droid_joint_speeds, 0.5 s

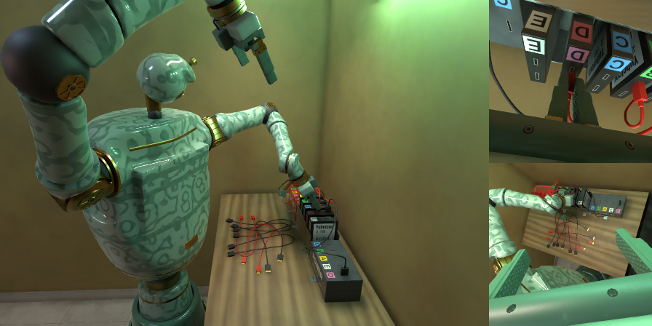R joints 149 23 -86 81 -65 94 -7, 367 22 691, 11 62 -78, 80 -52 -29, 110. L joints -53 106 31 129 61 -75 122, 434 406 182, 47 27 -84, -49 87 0, 8. Torso joints 337. Base. Camera 645 -542 700, -46 82 -34, 88 48 -2

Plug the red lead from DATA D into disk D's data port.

[0.02, -0.03, -0.01, -0.06, 0.00, 0.03, -0.03, 0.00, 0.02, 0.12, -0.16, -0.05, -0.13, 0.14, 0.12, 1.00, -0.010, 0.000, 0.000, 0.000]
